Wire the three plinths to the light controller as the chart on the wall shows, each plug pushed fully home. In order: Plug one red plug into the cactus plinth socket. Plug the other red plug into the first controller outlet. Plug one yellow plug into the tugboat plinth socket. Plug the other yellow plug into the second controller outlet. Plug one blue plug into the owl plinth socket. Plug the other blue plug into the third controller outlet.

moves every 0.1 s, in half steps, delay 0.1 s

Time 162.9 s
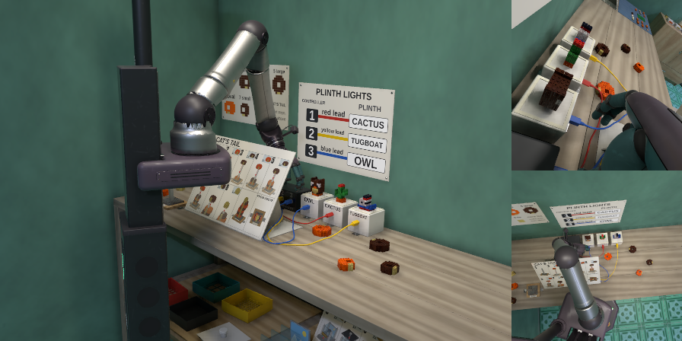C513 R533613690508600506552501415067t514506624i524588625m506588625r490540565l479539559e497488667

R563456400503518507500e524458429
R565464396504520505500e524466433
R562470394503522502500e521472436
R559474392504520501500e516476440
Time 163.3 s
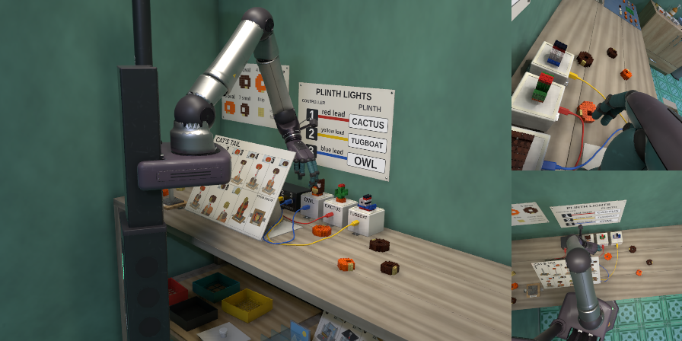C513 R545605672505600507542504409067t515506624i524588625m506588625r490540566l478539560e501479654

R551482386502516497500e510480448
R546490382503514492500e506482457
R535498380501510486500
R528504377498508482500
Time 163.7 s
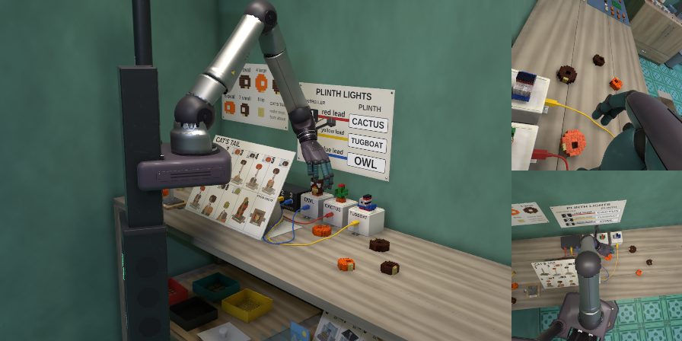C513 R554602652508599509532506406067t515506624i524588625m506588625r490540566l478539560e503475644

R519512375496504478500
R512518375496500475500
R505524378497498473500
R499526378498500472500
